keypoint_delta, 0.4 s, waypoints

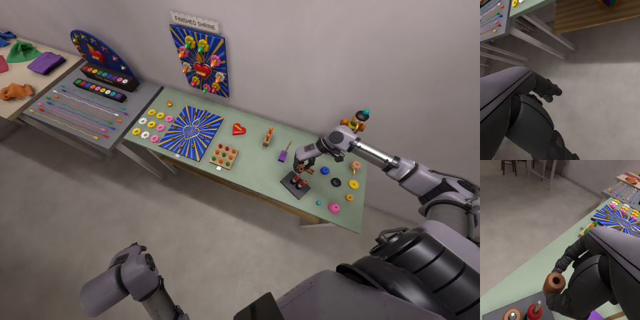R 281 703 269, 1 95 -30, -100 3 7, 11, tips 14 27 124, 22 62 125, 5 44 63, -12 43 56, -28 40 52. L -345 661 -111, -8 90 -43, 42 -36 -83, 96, tips 15 12 123, 26 -105 124, 5 -106 125, -16 -106 122, -40 -102 103. Base. Head -28 66. Camera 887, 0 91 41, 100 0 0

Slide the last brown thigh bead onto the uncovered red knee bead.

R513511491494500502516499497t503513496i499487496m500500500r500500500l500500500 L500500500499500500499500500t500500500 B500500500
